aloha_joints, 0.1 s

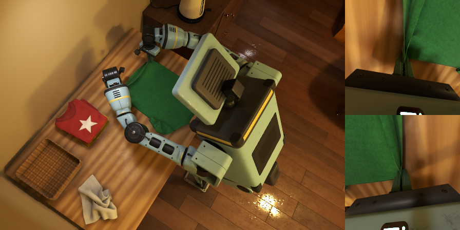R joints 116 15 -71 52 79 -103 -53, 651 -147 22, -13 4 -99, 99 -1 -13, 3. L joints 116 13 -70 52 78 -102 -53, 652 136 21, -12 -5 -99, -99 0 12, 3. Torso joints 280. Base. Camera 159 603 1412, 13 -36 -92, -83 -55 10
[2.017, 0.233, -1.216, 0.907, 1.361, -1.784, -0.929, 0.02, 2.023, 0.254, -1.231, 0.916, 1.376, -1.791, -0.921, 0.02, 0.280, 0.000, 0.000, 0.000]

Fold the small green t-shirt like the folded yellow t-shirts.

[2.015, 0.236, -1.215, 0.915, 1.363, -1.786, -0.924, 0.00, 2.022, 0.255, -1.228, 0.913, 1.380, -1.794, -0.925, 0.00, 0.280, 0.000, 0.000, 0.000]
